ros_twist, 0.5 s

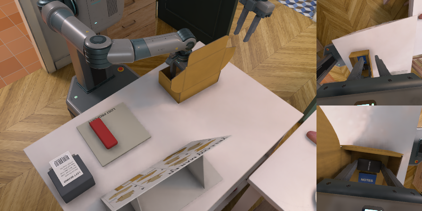R 641 20 27, 0 0 -100, -99 15 0, 89. L 758 246 256, -3 -21 -98, 99 -16 0, 45. Base. Camera 1187 -677 1021, -42 43 -80, 69 72 3

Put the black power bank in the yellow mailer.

right_twist: {linear: {x: 0.000, y: 0.001, z: -0.006}, angular: {x: 0.00, y: 0.00, z: 0.00}}
right_gripper: {position: 0.099}
left_twist: {linear: {x: 0.000, y: 0.000, z: 0.000}, angular: {x: 0.00, y: 0.00, z: 0.00}}
left_gripper: {position: 0.045}
cmd_vel: {linear: {x: 0.000, y: 0.000}, angular: {z: 0.000}}
